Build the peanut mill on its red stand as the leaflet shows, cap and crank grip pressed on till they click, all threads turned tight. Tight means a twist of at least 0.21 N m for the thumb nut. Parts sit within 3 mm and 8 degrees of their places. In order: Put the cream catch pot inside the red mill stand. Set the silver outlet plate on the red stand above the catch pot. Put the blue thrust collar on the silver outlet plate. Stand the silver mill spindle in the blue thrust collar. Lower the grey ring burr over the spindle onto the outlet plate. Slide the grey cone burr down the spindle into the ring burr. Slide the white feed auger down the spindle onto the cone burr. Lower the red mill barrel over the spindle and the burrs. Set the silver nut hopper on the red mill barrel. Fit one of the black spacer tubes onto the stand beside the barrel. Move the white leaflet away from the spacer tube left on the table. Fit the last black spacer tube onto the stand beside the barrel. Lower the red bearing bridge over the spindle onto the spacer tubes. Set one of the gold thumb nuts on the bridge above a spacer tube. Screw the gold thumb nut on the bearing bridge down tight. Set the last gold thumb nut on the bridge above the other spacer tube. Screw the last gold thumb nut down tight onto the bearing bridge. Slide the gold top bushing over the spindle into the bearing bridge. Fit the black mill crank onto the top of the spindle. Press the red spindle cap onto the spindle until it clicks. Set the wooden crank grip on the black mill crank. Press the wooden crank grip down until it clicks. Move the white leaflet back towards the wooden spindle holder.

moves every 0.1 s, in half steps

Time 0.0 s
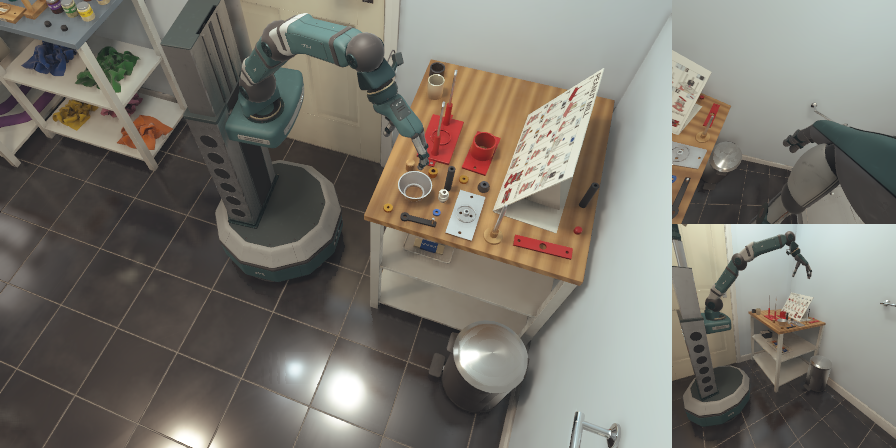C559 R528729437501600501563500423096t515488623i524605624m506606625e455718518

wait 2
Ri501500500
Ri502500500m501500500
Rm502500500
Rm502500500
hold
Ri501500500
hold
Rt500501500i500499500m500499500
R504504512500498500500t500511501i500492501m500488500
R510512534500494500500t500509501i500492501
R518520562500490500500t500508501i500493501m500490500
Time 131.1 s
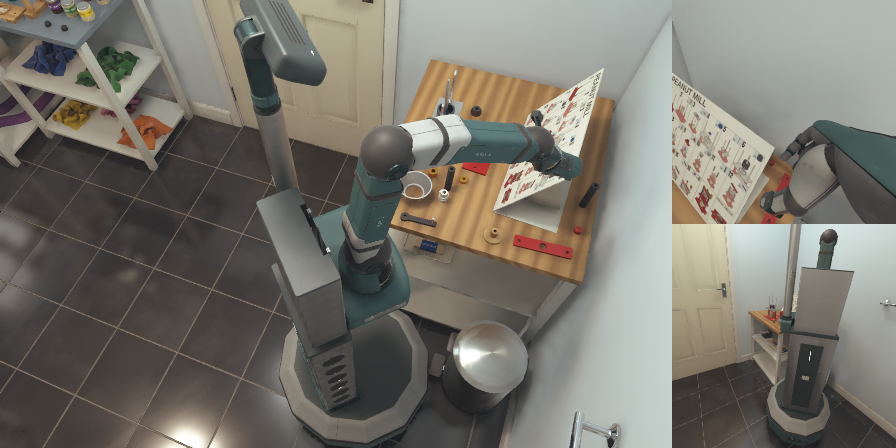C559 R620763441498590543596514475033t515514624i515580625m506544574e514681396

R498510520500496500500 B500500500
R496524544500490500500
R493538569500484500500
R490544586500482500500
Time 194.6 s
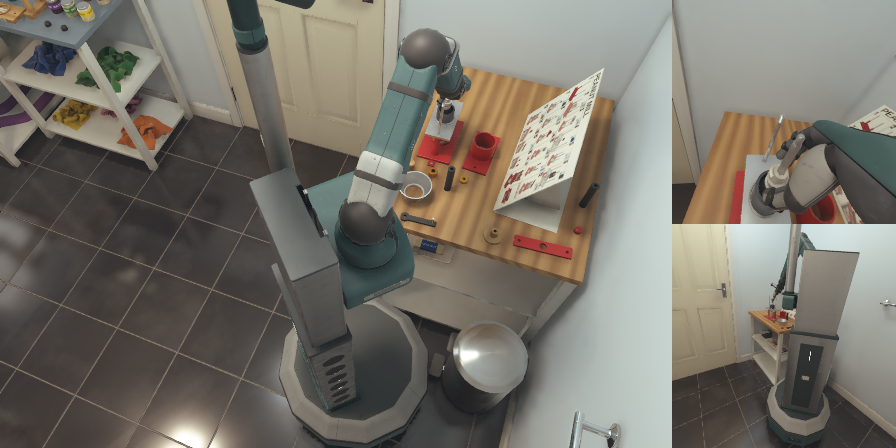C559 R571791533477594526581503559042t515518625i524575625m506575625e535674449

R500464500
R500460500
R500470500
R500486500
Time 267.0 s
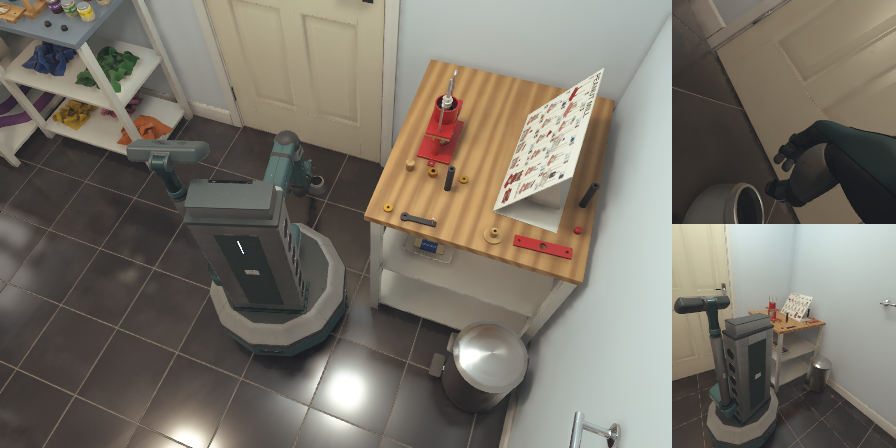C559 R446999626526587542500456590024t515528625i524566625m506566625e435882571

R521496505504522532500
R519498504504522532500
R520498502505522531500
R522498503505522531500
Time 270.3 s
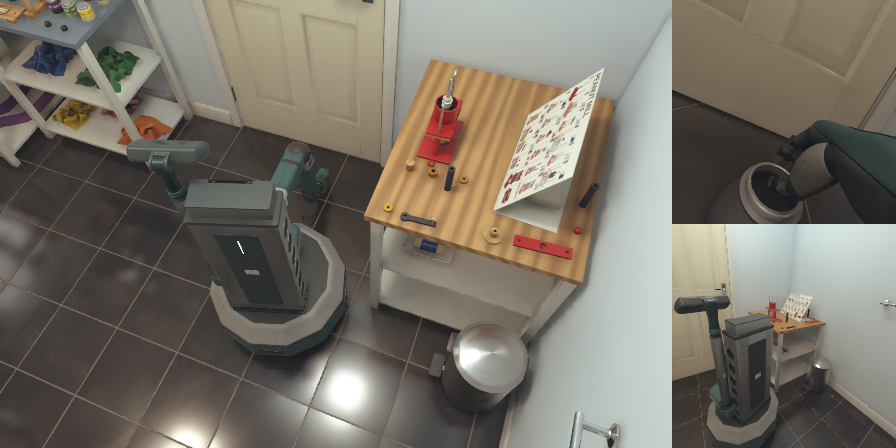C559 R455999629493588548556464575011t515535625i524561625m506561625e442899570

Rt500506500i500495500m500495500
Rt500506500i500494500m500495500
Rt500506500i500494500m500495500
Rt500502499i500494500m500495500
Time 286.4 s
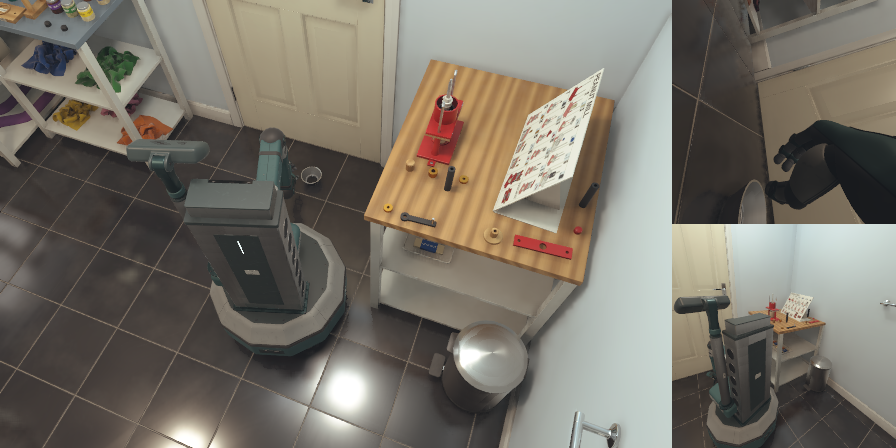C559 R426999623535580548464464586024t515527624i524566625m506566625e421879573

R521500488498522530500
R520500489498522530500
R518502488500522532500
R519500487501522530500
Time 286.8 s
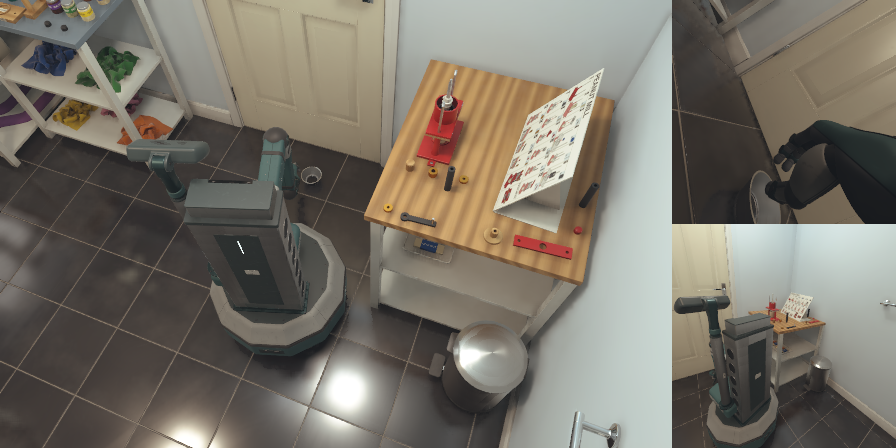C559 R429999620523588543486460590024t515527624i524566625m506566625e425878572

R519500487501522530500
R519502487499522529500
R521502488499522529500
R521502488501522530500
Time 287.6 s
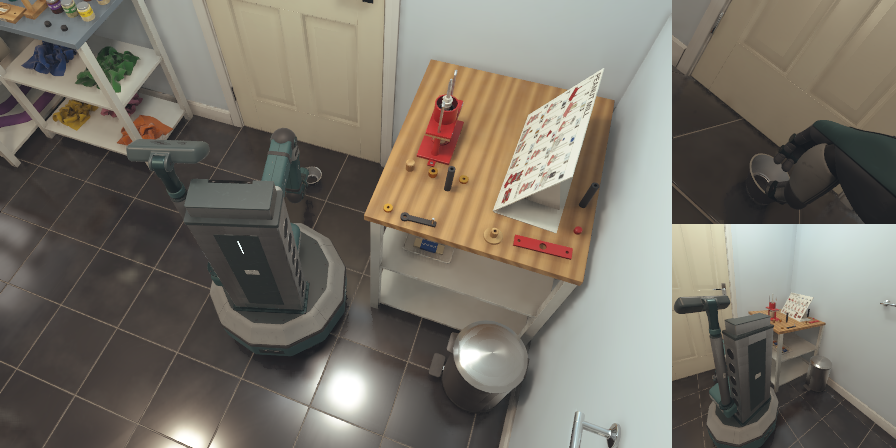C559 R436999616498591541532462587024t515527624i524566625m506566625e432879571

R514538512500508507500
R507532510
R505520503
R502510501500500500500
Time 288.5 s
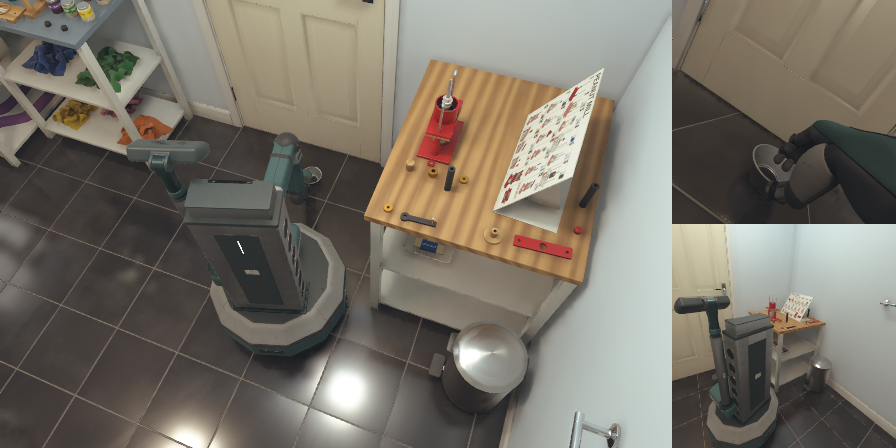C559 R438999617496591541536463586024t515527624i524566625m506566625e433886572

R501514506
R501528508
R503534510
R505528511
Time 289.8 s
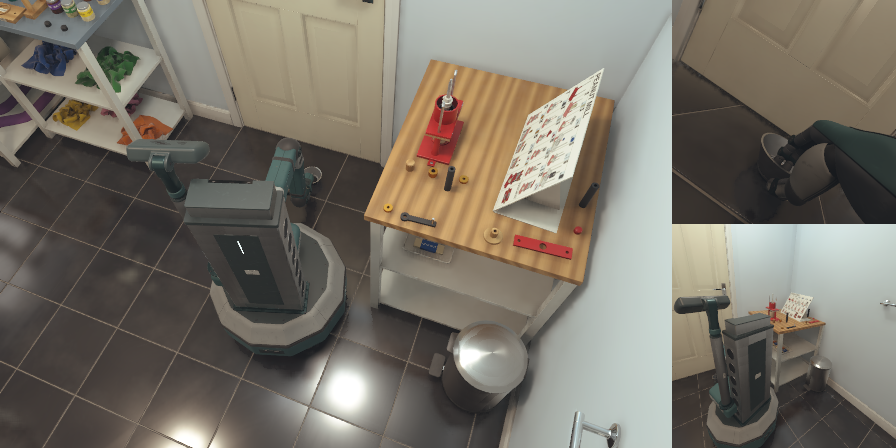C559 R439999620496591541536463586015t515532624i524561625m506562625e434895573

Rt500504500i500495500m500495500
Rt500504500i500495500m500495500
Rt500504500i500494500m500495500
Rt500504500i500499500m500494500
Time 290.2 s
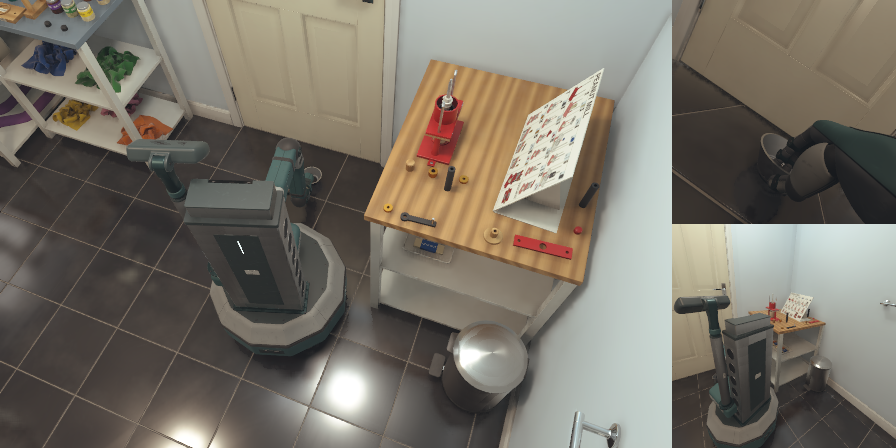C559 R439999620496591541536463586005t516536624i524556626m506556626e434895573

Rt500504500i500501499m500500499
Rt500501500i499500499m500499499
Rt501512495i498491497m499493496
Rt502524489i497484495m499486493
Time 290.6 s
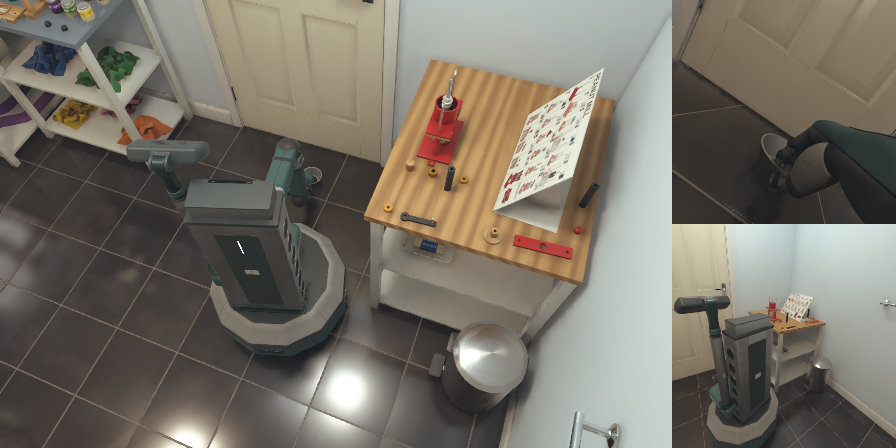C559 R439999620496591541536463586003t516538624i524556625m506555625e434895573

Rt504532482i496481492m498482490
Rt504532483m498484491
hold
hold
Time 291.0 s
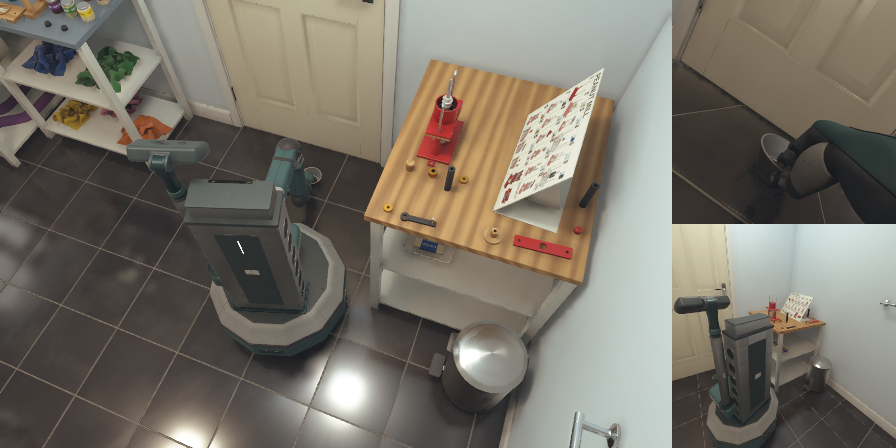C559 R439999620496591541536463586000t516540623i520553625m508553624e434895573

hold
hold
hold
R502478501
R502458501
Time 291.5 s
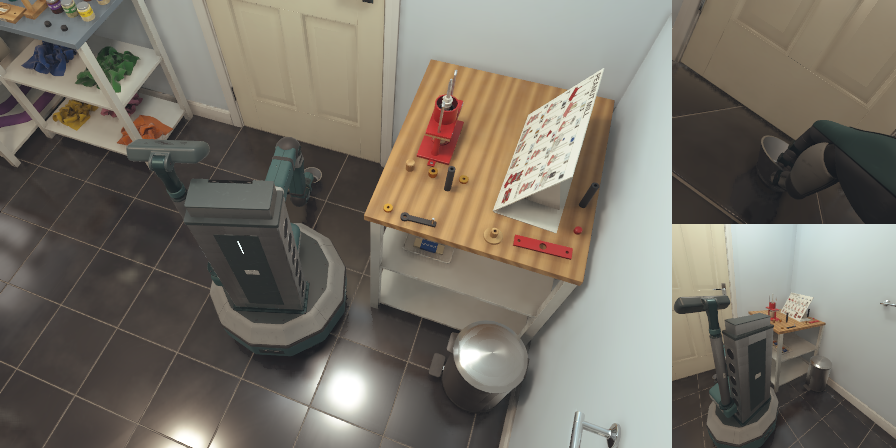C559 R439999621496591541536463586000t516540623i520553625m507552624e434894573

R502446501
R500450500
R500462500t502530484i499481491m497484491
R500480500
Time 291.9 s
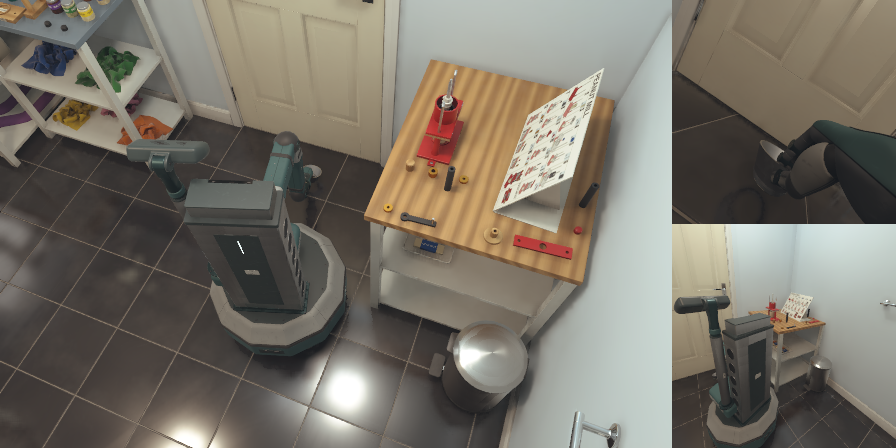C559 R439999621496591541536463586000t516541623i522554625m507553625e434884572

R500490500
R500492500i497483492m497483490
R500494500502500501500
hold
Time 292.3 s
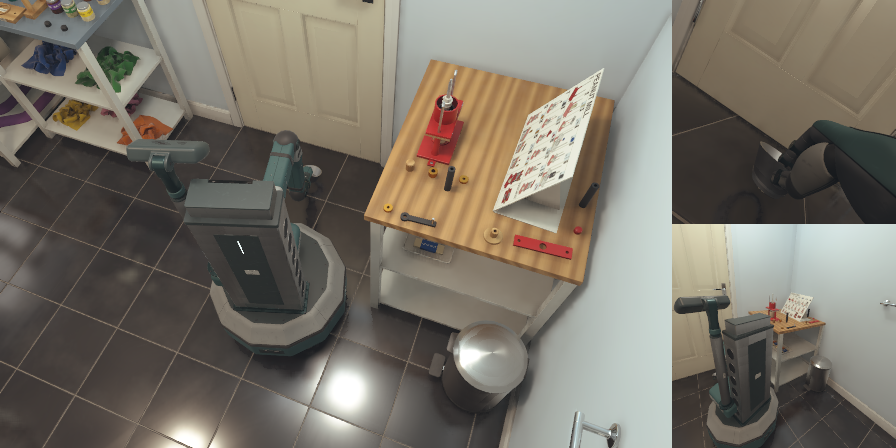C559 R439999620496591541536463586000t516541623i519554625m507553625e434883572

Rt502529485i500480491
R502500501500500500500
hold
Ri498481491
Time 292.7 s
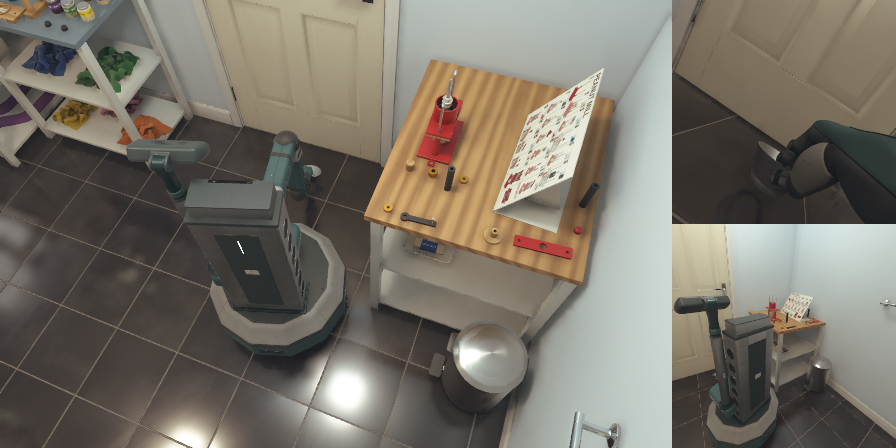C559 R439999621496591541537463586000t516541623i522554626m508553625e434883572

R500494500
R498476499503500500500
R498456499507498497500
R500434497509498494500
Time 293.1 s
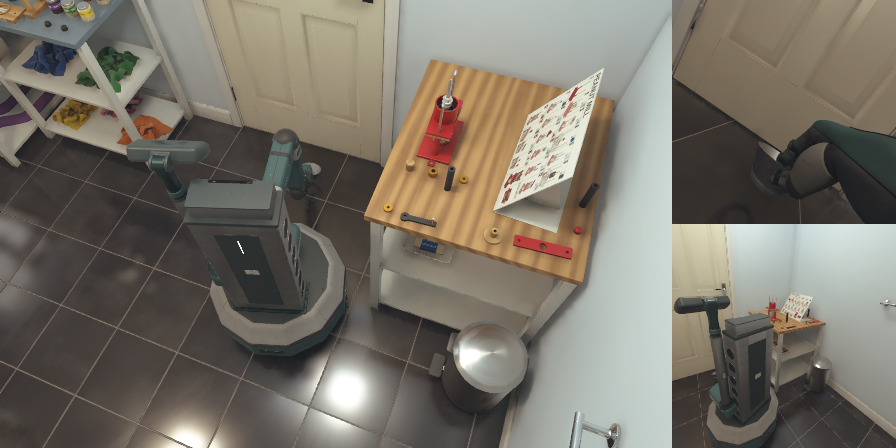C559 R439999620496590543536461585000t516541623i522554626m508553625e433879571

R501420498509498494500
R500410500511498495500
R498412499511498495500
R498410499512498494500
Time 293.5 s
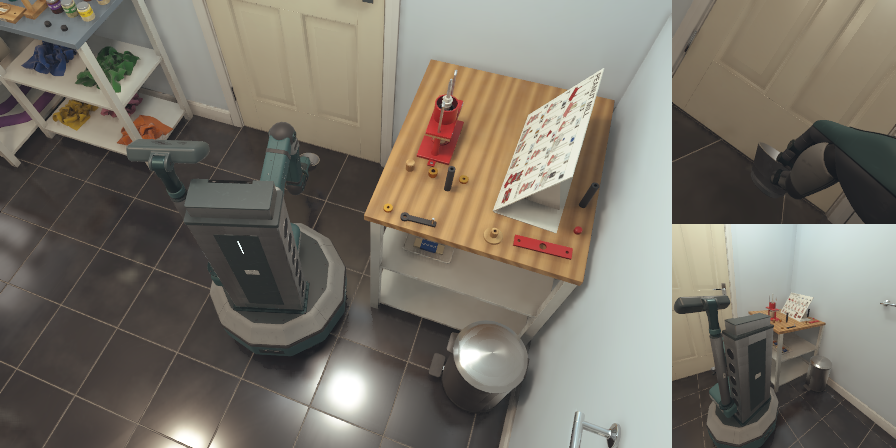C559 R439984620500587550533453582000t516541623i522554626m508553625e432865567

R498412499512498494500
R498412499512498494500t500529485m497483489
R498412499512498494500
R500410500512498494500
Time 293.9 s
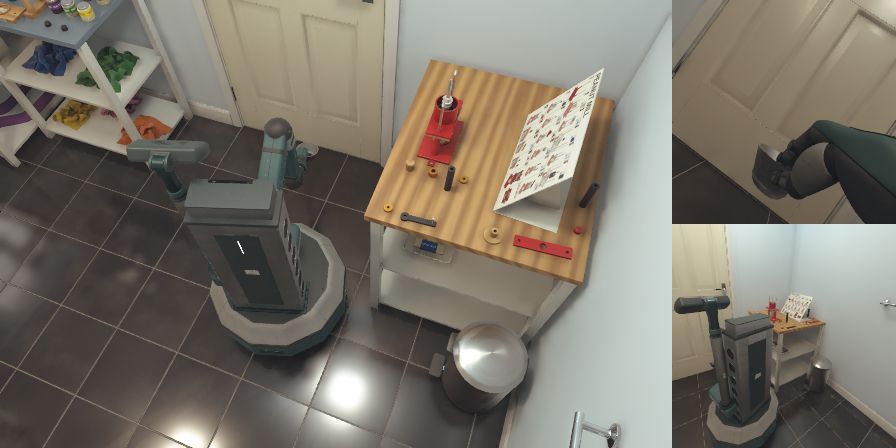C559 R439965620503582556529445578000t515541623i522554626m507553625e431852560

R500410500512498494500
R500412500509498494500
R498412499509498494500
R498412499512498494500
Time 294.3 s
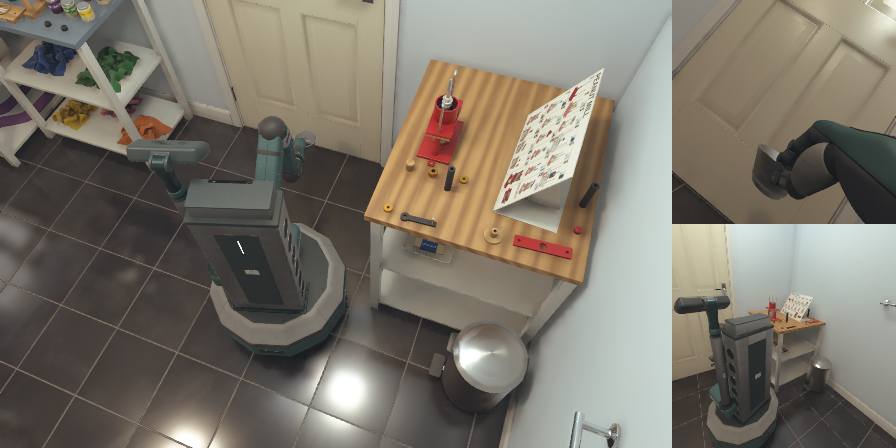C559 R439947620506578562526439575000t515541623i522554626m506553625e428838550

R498414499512498494500
R500428500511500495500
R500444500507500497500
R500470500504500498500
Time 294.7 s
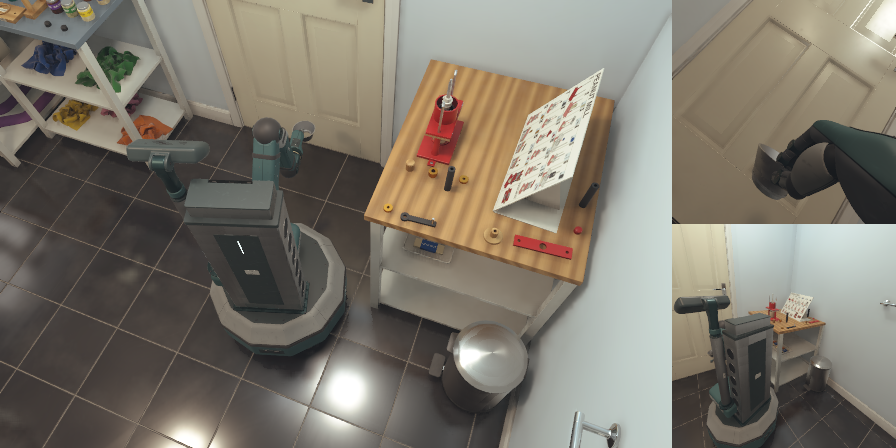C559 R439933620508574567524434571000t515541623i522554626m506553625e426829540

hold
hold
Rt500528486m498484490
R500496500
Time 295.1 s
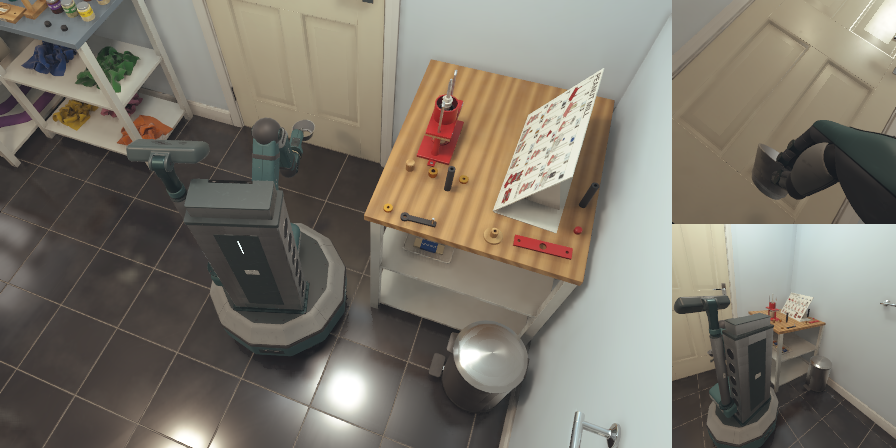C559 R439933620508574567524433571000t515541623i522554626m507553625e426829539

R500488500e500488500
R500478500e500478500
R500470500m497483489e500470503
R500466500e500464503
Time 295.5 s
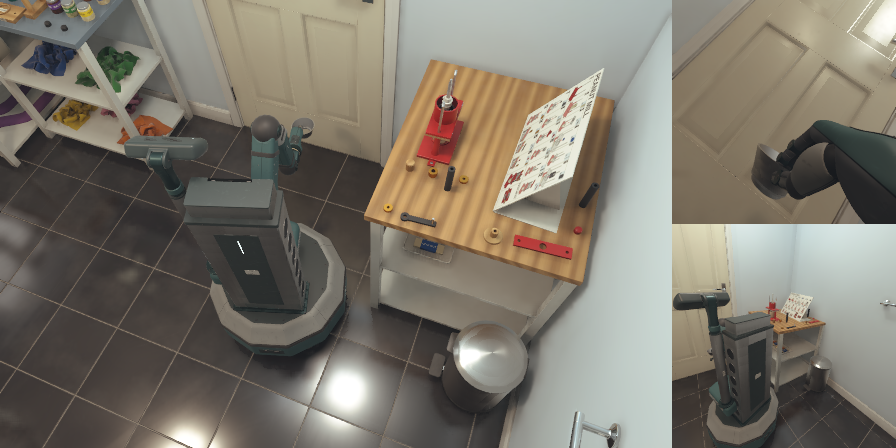C559 R439929620508574567524433571000t515541623i522553626m507553625e426825539

R500456500e500458500
R500448500e499450494
R501442498e498446489
R501450498e499450494
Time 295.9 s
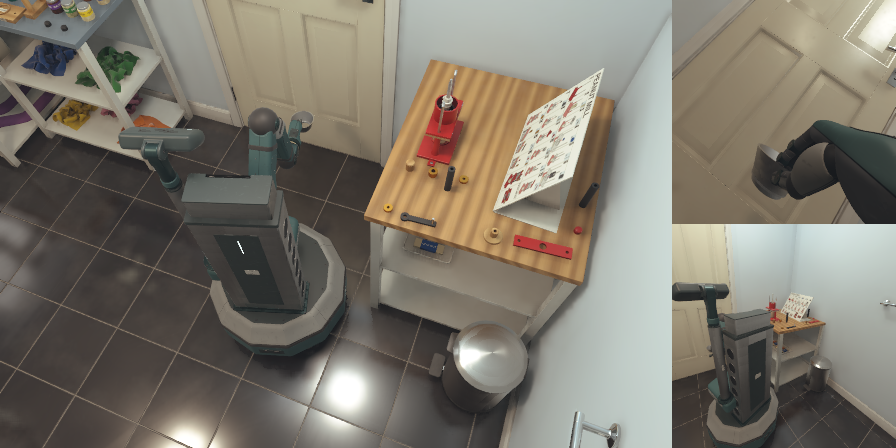C559 R439917620508574567524433571000t515541623i522554626m507553625e426815538

R500452500e500454497
R500456500e498456499
R500456500e500458500
R500458500e500458500
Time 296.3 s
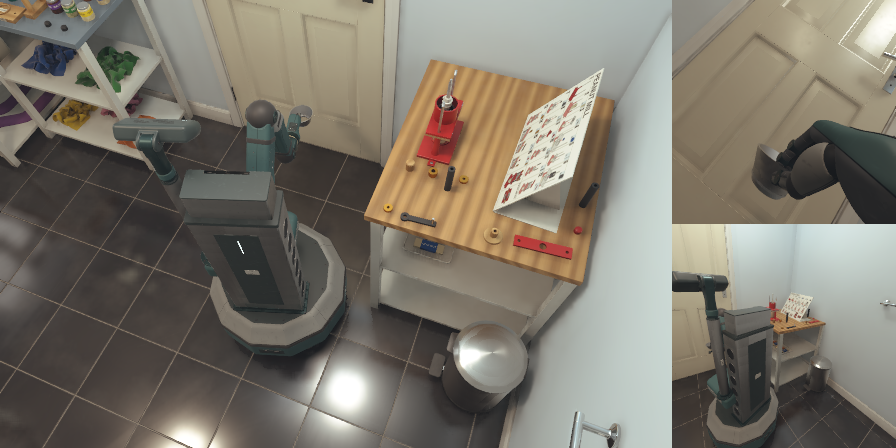C559 R439908620508574567524433571000t515541623i522554626m507553625e426806537

R500458500e500458500
R500458500e500458500
R500460500e500460503
R500456500e500456500
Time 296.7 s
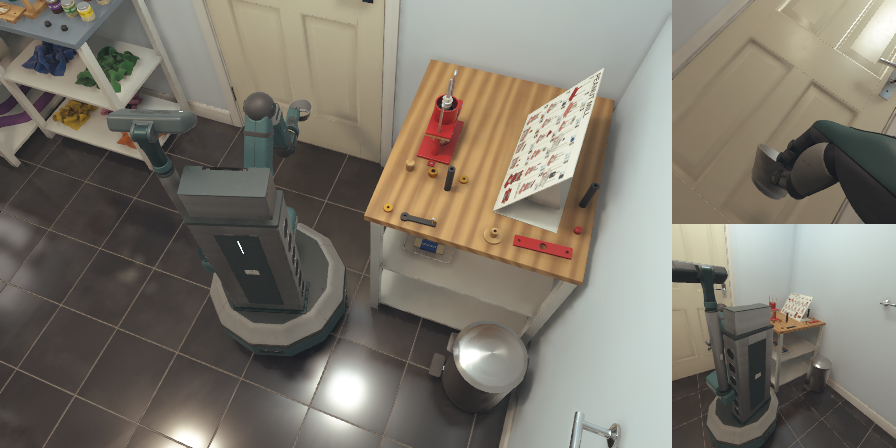C559 R439900620508574567524433571000t515541623i522554626m507553625e426797537

R500456500e500456500
R498456499e500456500
R500458500e500458503
R500456500e500456500
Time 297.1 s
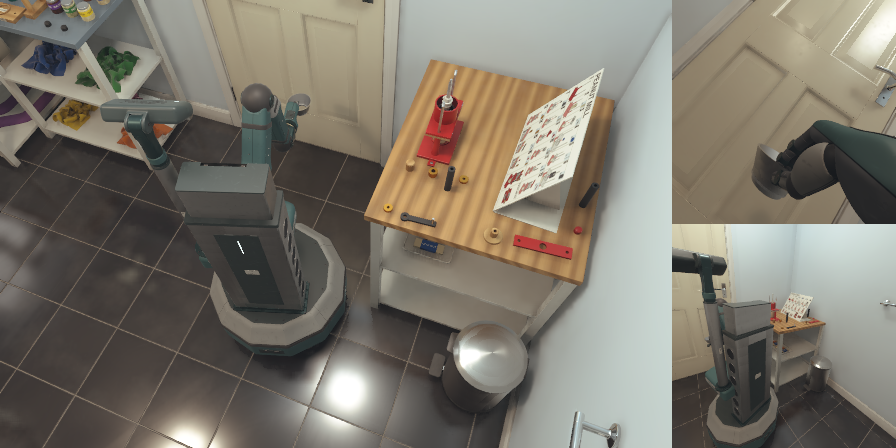C559 R439891620508574567524433571000t515541623i522554626m507553625e426788537

R500456500t500527487m498483490e500456500
R498458499e500458500
R500460500e502458501
R500456500e500458500
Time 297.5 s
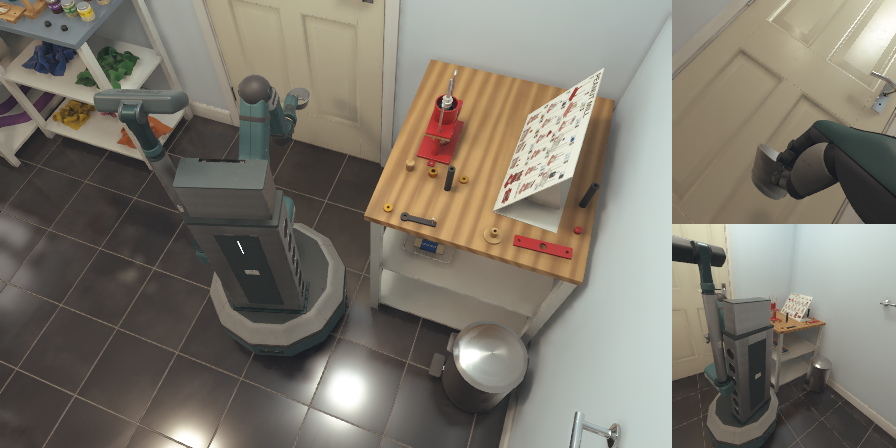C559 R439882620508574567524433571000t515541623i522553626m506552625e426780538

R500454500e500454497
R500456500e500456500
R500458500e502458501
R500458500e500458503
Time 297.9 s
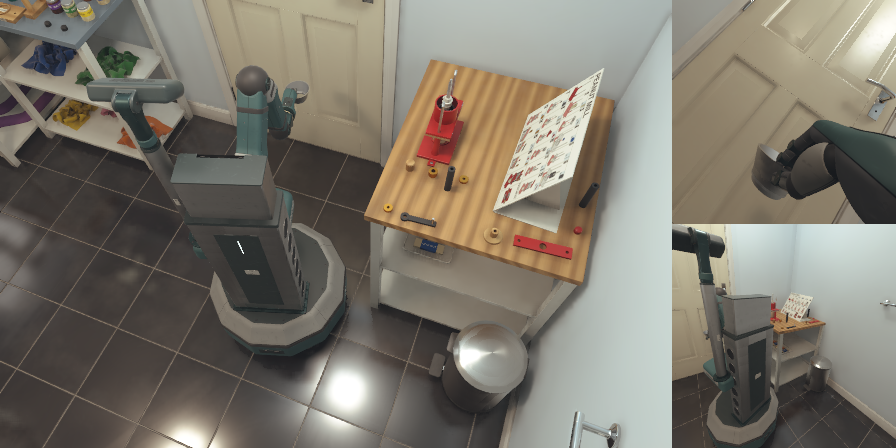C559 R439873620508574567524433571000t515541623i522553626m506552625e426771538

R501456498e500456500
R500456500e500456500
R500456500e500456500
R500456500e500456500
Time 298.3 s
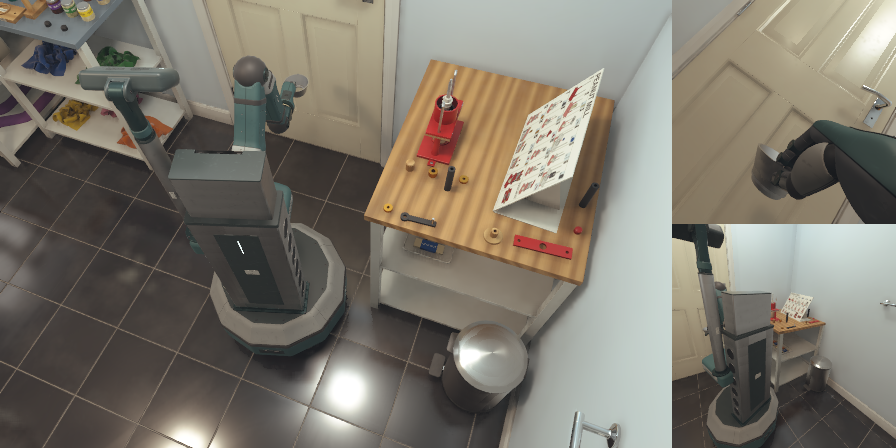C559 R439865620508574567524433571000t515541623i522553626m506552625e426762538

R500456500e500456500
R500458500e500456500
R500462500e501462506
R500470500e502466511
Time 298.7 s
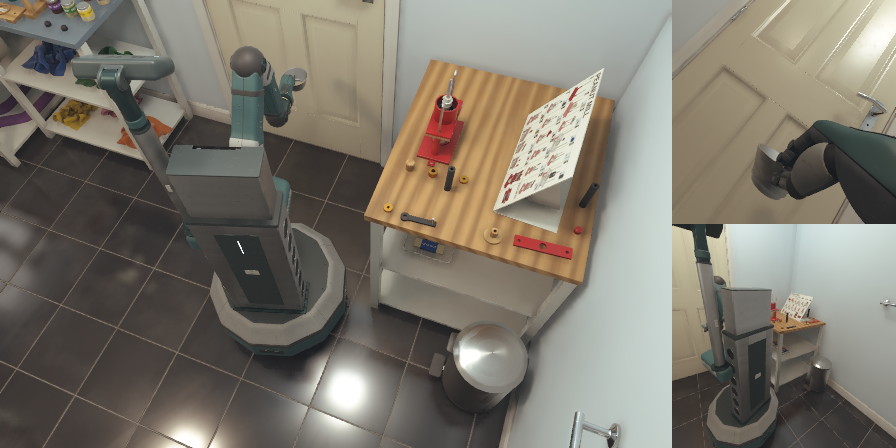C559 R439856620508574567524433571000t515541623i522553626m506552625e426754538

R500478500e501476508
R500488500e500488503
hold
hold
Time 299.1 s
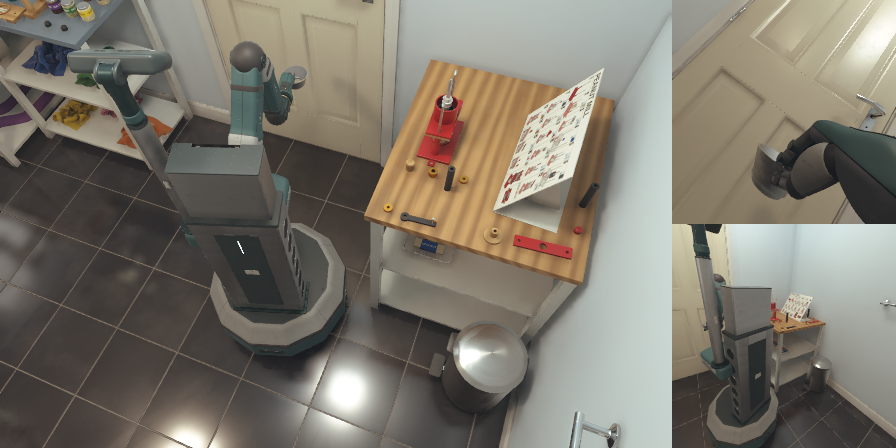C559 R439855620508574567524433571000t515541623i522553626m506552625e426750539

hold
hold
hold
R500492500e500492500
R500484500e500484500
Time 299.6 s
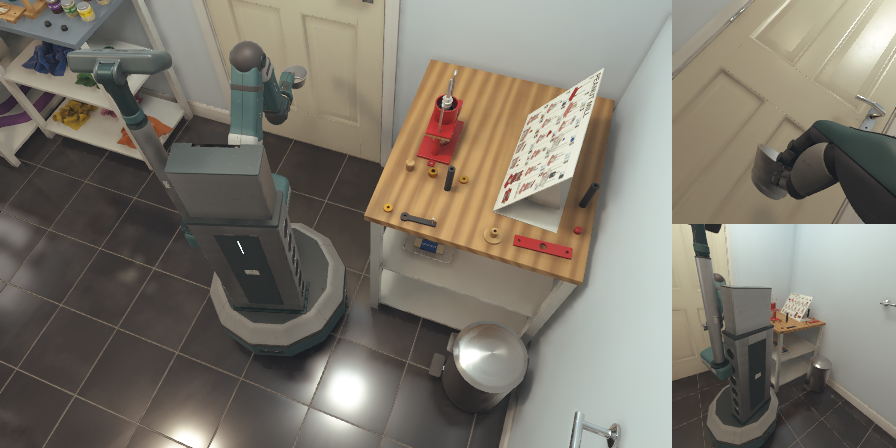C559 R439854620508574567524433571000t515541623i522553626m506552625e426750539

R501474498e500474500
R501468498e500468500
R500460500e500460500
R498452499e498454496
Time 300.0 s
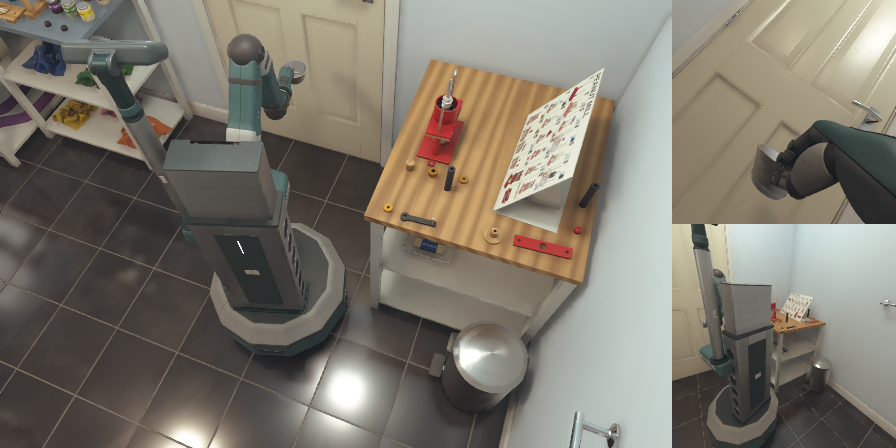C559 R439847620508574567524433571000t515541623i522553626m506552625e426744539

R498446499e497448490
R500448500e499450492
R500452500e499454494
R500458500e500458500
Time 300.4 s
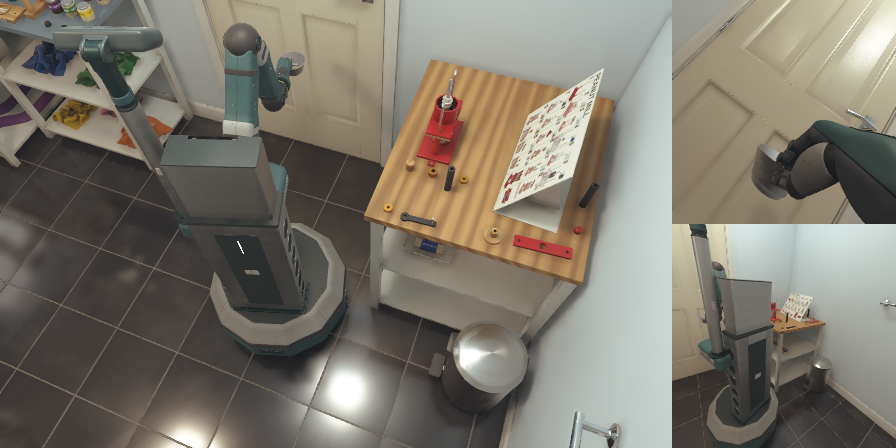C559 R439836620508574567524433571000t515541623i522553626m506552625e426734537

R500458500e500458500
R500456500e500458500
R500456500e500456500
R500456500e500456500
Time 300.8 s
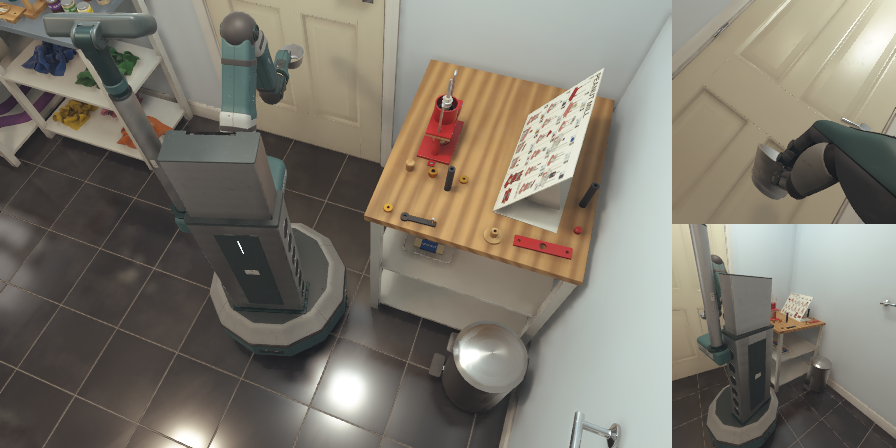C559 R439828620508574567524433571000t515541623i522553626m506552625e426725537

R500458500e500458500
R500458500e500458500
R501460498e500458500
R500458500t499526487i497481490m499484490e500458500
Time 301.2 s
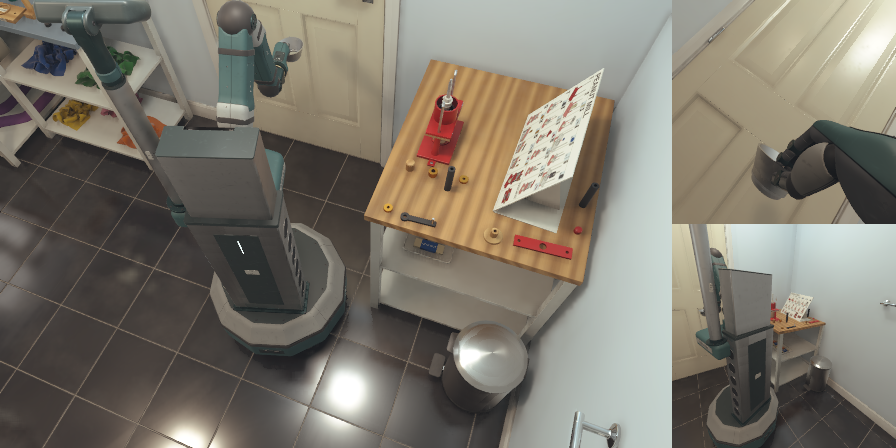C559 R439819620508574567524434571000t515541623i522553626m506552625e426717537

R500458500e500458500
R500458500i497482491e500458500
R500460500t501527487i496487494m499483489e500458500
R500458500e500458500
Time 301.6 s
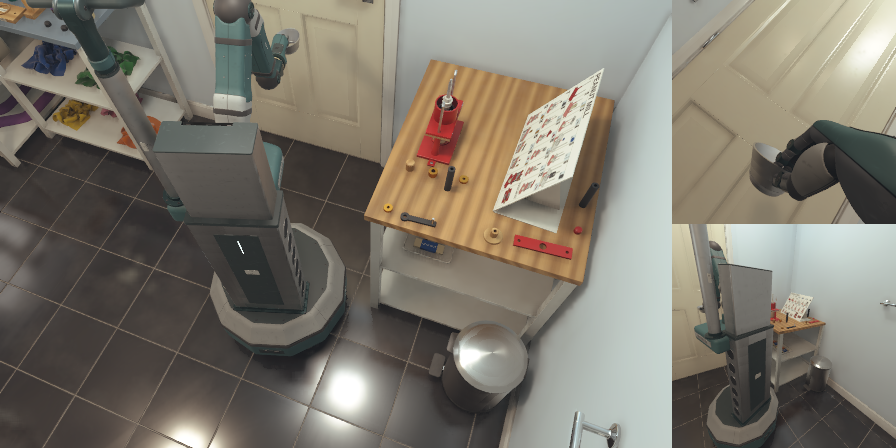C559 R439811620508574567524434571000t512540623i523551625m506553626e426708537

R500458500t503527487i497485493e500458500
R500458500e500458500
R500456500e500458497
R498458499i497483492m499483490e498458499
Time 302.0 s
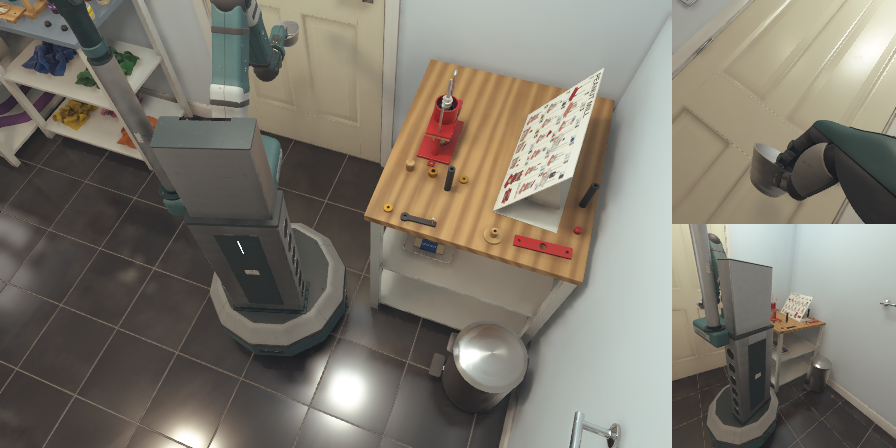C559 R439802620508574567524433571000t512540623i522552625m506553626e426700537

R500460497e500460500
R500460500i497485492m499483489e500460500
R500460500t504528487i496491495m498480487e502460501
R500460500i496492496e500460503
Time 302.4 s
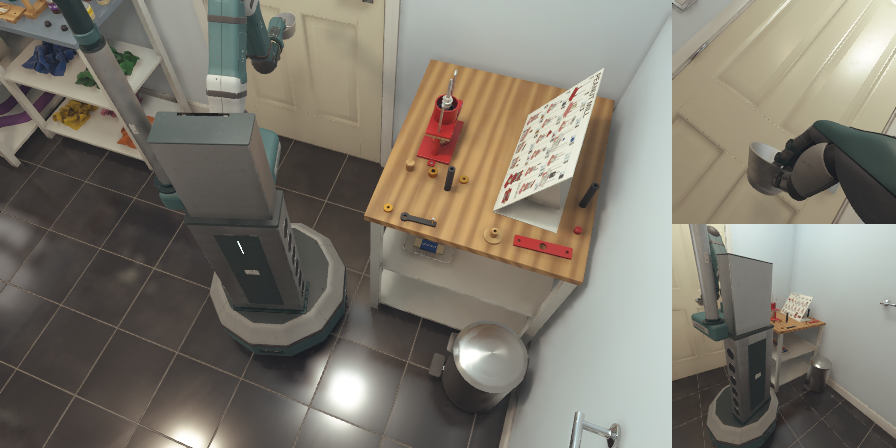C559 R439795620508574567524433571000t512540623i524550624m506554626e426691537

R500458500i496490495m499481488e500458500
R500458500i496487494e500458500
R500456500e500458500
R500458500i497485493m500483490e500458500
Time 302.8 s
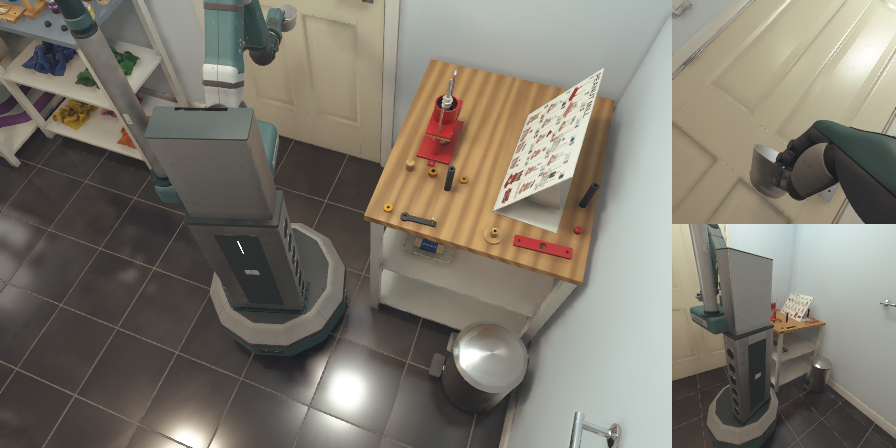C559 R439785620508574567524433571000t512540623i522552625m505553626e426683537

R500458500t505527488i497483492e500458500
R501460498i496485493e500460503
R501464498t505528487i495492496m499481488e501462508
R500472500i496488494e502468511
